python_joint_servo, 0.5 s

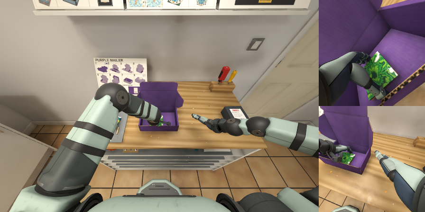R joints 134 70 28 132 24 9 -16, 417 -184 996, -11 66 -74, 96 -10 -24, 23, tips 47 87 62, 22 120 81, 4 126 89, -15 121 82. L joints 109 -12 29 90 34 19 13, 540 17 868, 1 0 -100, -100 0 -1, 81, tips 13 19 99, 17 -97 100, 3 -97 101, -11 -98 98. Torso joints 794. Base. Head 0 50. Camera 132 -2 1522, 64 0 -77, 0 -100 0
right.servo_j([2.346, 1.223, 0.486, 2.302, 0.421, 0.149, -0.284])
right.gripper.move(0.023)
right.move_thumb(0.047, 0.087, 0.062)
right.move_index(0.022, 0.120, 0.081)
right.move_middle(0.004, 0.126, 0.089)
right.move_ring(-0.015, 0.121, 0.082)
left.servo_j([1.898, -0.210, 0.514, 1.578, 0.589, 0.330, 0.230])
left.gripper.move(0.081)
left.move_thumb(0.013, 0.019, 0.099)
left.move_index(0.017, -0.097, 0.100)
left.move_middle(0.003, -0.097, 0.101)
left.move_ring(-0.011, -0.098, 0.098)
torso.move(0.794)
base.move(0.000, 0.000, 0.000)
head.move(0.002, 0.874)

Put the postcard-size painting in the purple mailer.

right.move_middle(0.004, 0.130, 0.085)
right.move_ring(-0.015, 0.122, 0.082)
left.servo_j([2.081, -0.168, 0.583, 1.698, 0.624, 0.250, 0.248])
left.move_index(0.017, -0.098, 0.099)
left.move_middle(0.003, -0.098, 0.100)
left.move_ring(-0.011, -0.099, 0.097)
head.move(0.005, 0.873)
